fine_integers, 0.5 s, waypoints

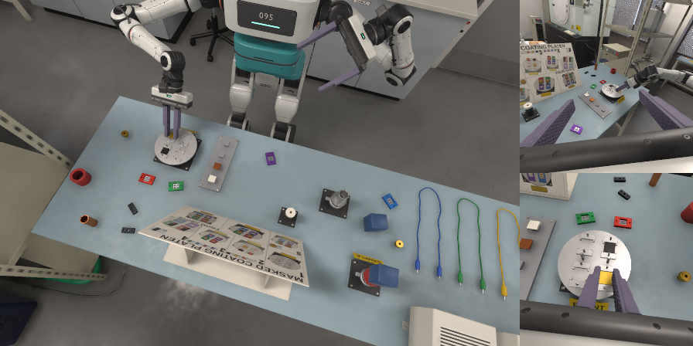R 538 -257 58, 57 -3 -82, -6 -100 0, 24. L 368 183 340, 53 -77 -35, -70 -64 33, 128. Base. Camera 982 147 910, -40 -5 -92, -23 97 4
53774,-25673,5796,29822,-868,9377,2361,36756,18329,33957,20347,-6362,11639,12800,0,0,0

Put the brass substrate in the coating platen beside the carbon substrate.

53730,-25655,5728,29789,-889,9380,4679,36778,18326,33946,20347,-6360,11635,12800,21,1,0
